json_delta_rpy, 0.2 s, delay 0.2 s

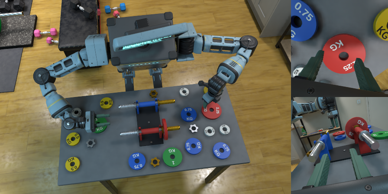R 404 -238 907, 0 100 0, 100 0 0, 40. L 363 357 888, 1 1 -100, -50 86 0, 60. Base. Camera 983 -60 2151, -49 3 -87, 12 99 -2

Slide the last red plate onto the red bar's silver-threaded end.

{"left": {"position": {"x": -0.2, "y": -0.1, "z": -0.6}}}
